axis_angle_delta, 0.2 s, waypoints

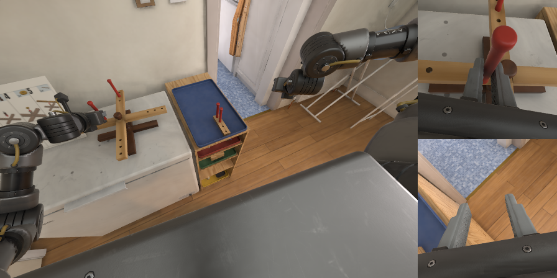R 512 -487 1080, 64 -37 -67, -50 -86 0, 46. L 663 277 1027, 80 -13 -59, -15 -99 1, 12. Base. Head -19 57. Camera 117 -23 1484, 52 -18 -84, -32 -95 0

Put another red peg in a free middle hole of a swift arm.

right position: 0.0 0.0 0.0
left position: 1.2 5.5 0.1; rotation: 0.07 -0.02 1.00 7.0; gripper: 0.0
base: 0.0 0.0 0.0
